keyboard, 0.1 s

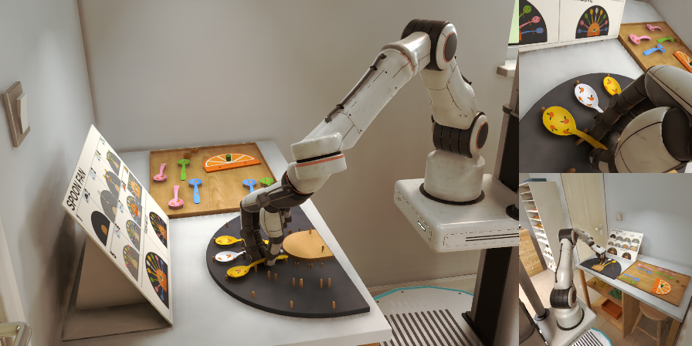R -2 591 943, 0 100 0, -60 0 80, 8, tips 21 51 176, 33 80 178, 9 80 178, -14 61 79, -31 59 72. Base. Camera 627, -1 39 92, 100 2 0

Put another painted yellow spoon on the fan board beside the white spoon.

> thumb -1 -1 0 index 0 1 -1 middle 0 2 0
